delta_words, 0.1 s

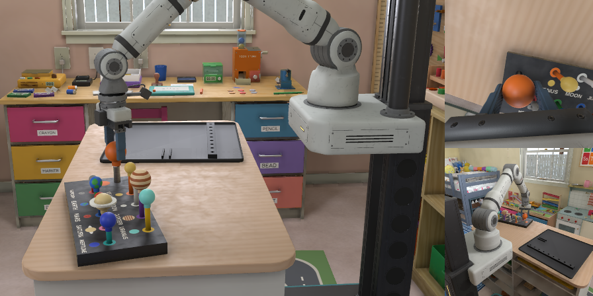R -268 446 1386, 0 100 0, 57 0 -82, 52. Base. Camera 553, 0 30 95, 100 -1 0

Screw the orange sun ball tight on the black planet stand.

R right 1 ccw 3 open 12 B500500500
